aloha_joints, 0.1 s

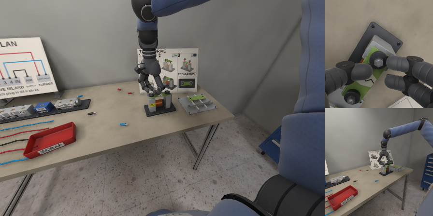R joints 138 28 -119 118 -67 35 143, 635 -93 123, 0 0 -100, 84 55 0, 18, tips 0 -21 158, 15 20 159, -15 20 159. Torso joints 457. Base. Head -14 40. Camera 138 -25 433, 74 -18 -65, -24 -97 0
[2.414, 0.484, -2.077, 2.057, -1.169, 0.609, 2.498, 0.12, 0.000, -0.021, 0.158, 0.015, 0.020, 0.159, -0.015, 0.020, 0.159, 0.457, 0.000, 0.000, 0.000, -0.246, 0.697]

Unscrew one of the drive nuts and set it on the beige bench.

[2.407, 0.485, -2.077, 2.064, -1.163, 0.598, 2.506, 0.11, 0.000, -0.020, 0.158, 0.015, 0.019, 0.159, -0.015, 0.019, 0.159, 0.458, 0.000, 0.000, 0.000, -0.245, 0.697]
